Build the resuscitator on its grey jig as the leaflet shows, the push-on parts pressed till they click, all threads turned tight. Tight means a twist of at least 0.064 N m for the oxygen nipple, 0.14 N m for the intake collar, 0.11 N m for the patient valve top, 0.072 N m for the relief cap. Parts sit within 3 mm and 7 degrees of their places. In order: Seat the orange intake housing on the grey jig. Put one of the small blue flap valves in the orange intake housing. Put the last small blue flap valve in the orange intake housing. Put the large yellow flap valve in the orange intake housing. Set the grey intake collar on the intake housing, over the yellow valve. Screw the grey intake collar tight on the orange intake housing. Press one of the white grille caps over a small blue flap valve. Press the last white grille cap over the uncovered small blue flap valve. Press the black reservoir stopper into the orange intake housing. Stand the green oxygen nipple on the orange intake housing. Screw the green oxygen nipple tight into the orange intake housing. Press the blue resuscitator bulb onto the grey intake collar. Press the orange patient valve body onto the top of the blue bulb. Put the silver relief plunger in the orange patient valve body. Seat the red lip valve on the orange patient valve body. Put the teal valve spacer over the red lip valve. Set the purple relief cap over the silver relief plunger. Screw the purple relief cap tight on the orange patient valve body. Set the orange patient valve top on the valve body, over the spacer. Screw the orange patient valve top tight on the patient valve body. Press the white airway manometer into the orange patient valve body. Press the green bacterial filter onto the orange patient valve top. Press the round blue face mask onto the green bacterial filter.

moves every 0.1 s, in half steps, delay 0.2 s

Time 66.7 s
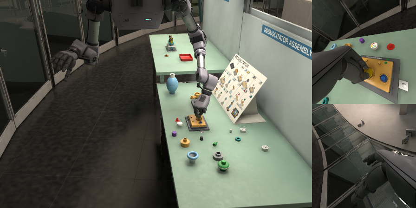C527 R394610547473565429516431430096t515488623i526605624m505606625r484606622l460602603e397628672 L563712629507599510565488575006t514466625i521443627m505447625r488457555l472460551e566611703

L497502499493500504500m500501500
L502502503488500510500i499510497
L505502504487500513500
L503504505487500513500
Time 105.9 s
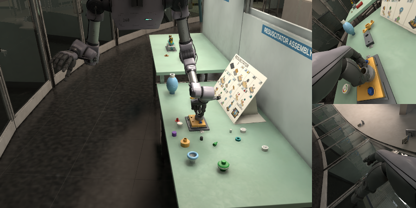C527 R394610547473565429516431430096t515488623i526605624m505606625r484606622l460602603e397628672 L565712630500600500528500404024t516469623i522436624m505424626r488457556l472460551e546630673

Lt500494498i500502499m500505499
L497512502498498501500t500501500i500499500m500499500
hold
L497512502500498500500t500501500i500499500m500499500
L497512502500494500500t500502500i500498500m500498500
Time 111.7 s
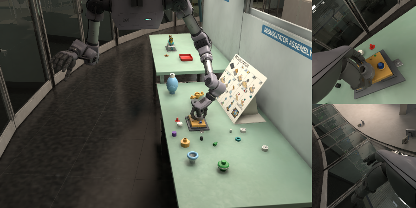C527 R394610547473565429516431430096t515488623i526605624m505606625r484606622l460602603e397628672 L563715630500600500598500519046t515485624i523424626m505425625r488457556l472460551e571615690

L501498502500536500500
L501498502500512500500
hold
hold
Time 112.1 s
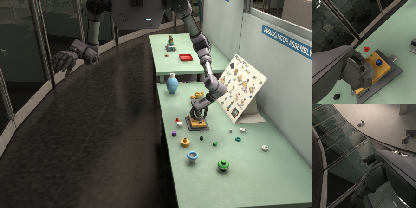C527 R394610547473565429516431430096t515488623i526605624m505606625r484606622l460602603e397628672 L563715630500600499600500494046t515485624i523424626m505424625r488457556l472460551e570618686

L504500502502526499500
L504498502502550499500
L503498501500536500500
hold
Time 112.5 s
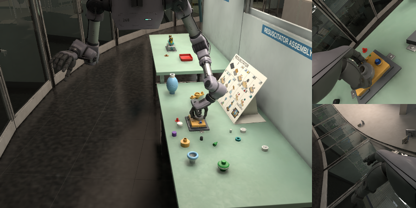C527 R394610547473565429516431430096t515488623i526605624m505606625r484606622l460602603e397628672 L563715630500600500598500481046t515484624i523424626m505424625r488457556l472460551e568619684

hold
L504498502502500499500
hold
hold
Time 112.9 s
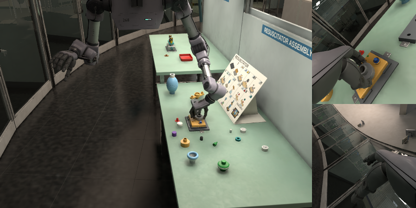C527 R394610547473565429516431430096t515488623i526605624m505606625r484606622l460602603e397628672 L563715630499600500595500470046t515485624i523424626m505424625r488457556l472460551e566621682

L504498502500526500500
L504498502500548500500
L503498501502536499500
hold
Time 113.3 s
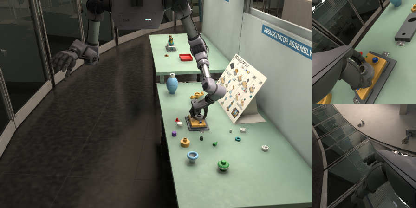C527 R394610547473565429516431430096t515488623i526605624m505606625r484606622l460602603e397628672 L563715630499600500590500457046t514485624i523424626m505424625r488457556l472460551e565622680

hold
L504498502500526500500t504477495
L504498502500550500500
L504498502500536500500
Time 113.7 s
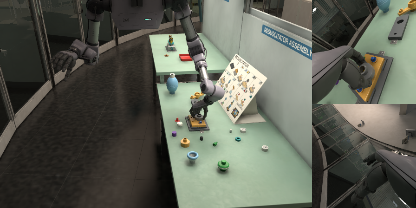C527 R394610547473565429516431430096t515488623i526605624m505606625r484606622l460602603e397628672 L563715630500600500584500445046t514484624i523424626m505424625r488457556l472460551e562624677

hold
hold
hold
Lt502482497i499510498m500509497
